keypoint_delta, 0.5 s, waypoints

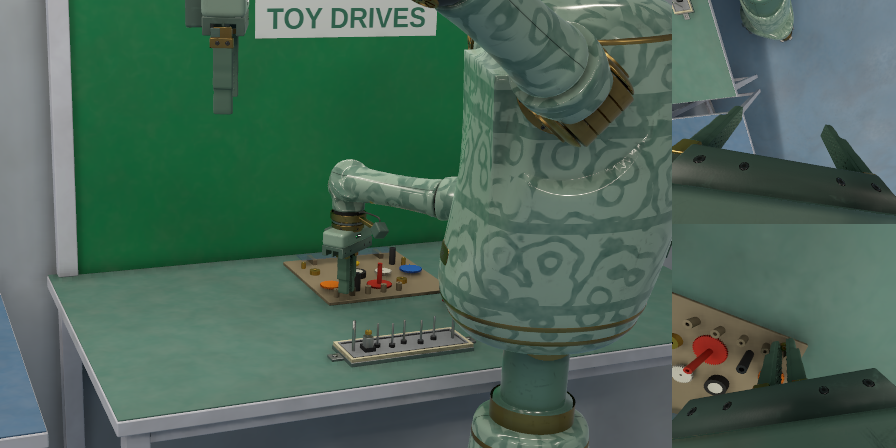R 41 715 2074, 1 100 0, -53 0 -85, 8. L -120 213 1284, 0 100 0, 4 0 -100, 110. Base. Camera 1550, 1 27 96, 100 -3 0

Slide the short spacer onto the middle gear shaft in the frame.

R554449374485501495515501502 L500500500 B500500500
